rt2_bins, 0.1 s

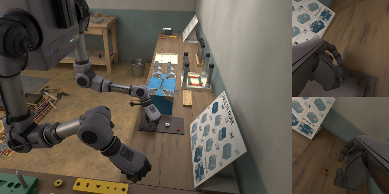R 403 -292 1043, 5 0 -100, 100 -9 5, 7, tips 15 31 108, 22 62 109, 5 43 74, -11 40 66, -27 38 59. L 402 187 825, 0 1 -100, -73 68 0, 0, tips 16 -41 107, 22 -61 109, 5 -44 67, -12 -42 60, -27 -39 54. Base. Camera 494 -697 1623, -12 83 -55, 99 14 0

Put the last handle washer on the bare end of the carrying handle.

0 128 128 128 128 128 128 236 128 128 128 128 128 128 128 128 128 128 128 128 128 128 128 129 134 144 128 128 132 254 128 128 128 128 128 128 128 128 129 128 128 128 128 128 129 128 128 128
